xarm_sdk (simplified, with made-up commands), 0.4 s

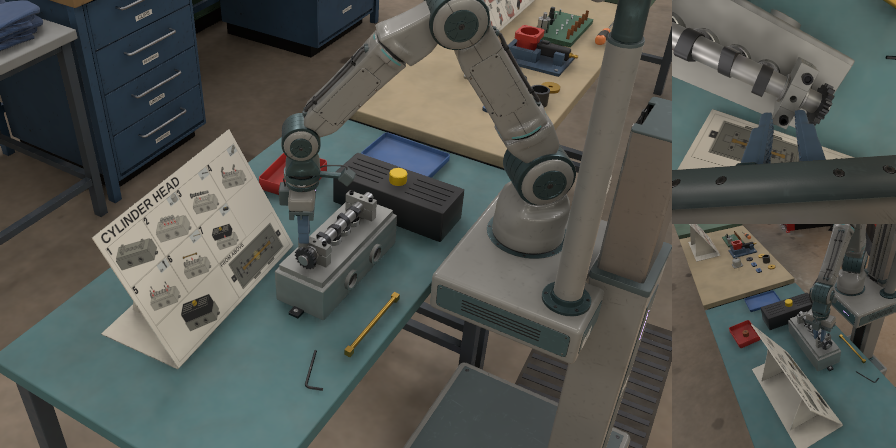R 434 286 155, 0 0 -100, -51 86 0, 22. Camera -289 1296 1144, 43 -66 -61, -84 -54 0
arm.set_servo_cartesian([433.8, 285.7, 155.4, -179.9, -0.1, -149.3])
arm.set_gripper_position(167)

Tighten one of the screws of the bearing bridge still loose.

arm.set_servo_cartesian([433.2, 285.5, 155.2, -180.0, -0.2, -186.9])
arm.set_gripper_position(0)
